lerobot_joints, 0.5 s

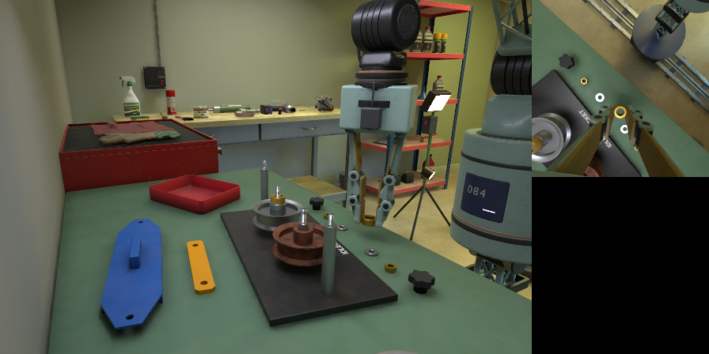R joints -8 36 124 0 20 -26, 646 88 58, -1 0 -100, -56 83 0, 27. Torso joints 160. Camera 1119 573 314, -43 -86 -28, -89 45 0
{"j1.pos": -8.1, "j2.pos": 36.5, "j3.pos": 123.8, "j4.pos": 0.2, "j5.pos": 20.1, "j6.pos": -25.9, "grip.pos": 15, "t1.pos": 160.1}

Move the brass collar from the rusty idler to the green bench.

{"j1.pos": -8.2, "j2.pos": 39.2, "j3.pos": 124.4, "j4.pos": 0.0, "j5.pos": 16.5, "j6.pos": -24.5, "grip.pos": 0, "t1.pos": 160.2}
